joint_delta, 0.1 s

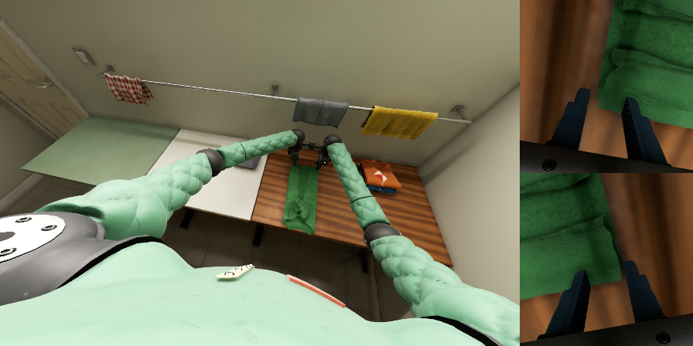R joints 33 14 -30 69 33 -90 -68, 871 -170 48, 0 11 -99, 100 -1 0, 34. L joints 51 12 -70 61 55 -75 -45, 874 -29 48, 1 -10 -99, -100 -1 -1, 33. Torso joints 927. Base. Camera 140 16 896, 57 14 -81, 24 -97 0

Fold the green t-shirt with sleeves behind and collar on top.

R506498497488503503487500 L501498502494506497493500 B500500500
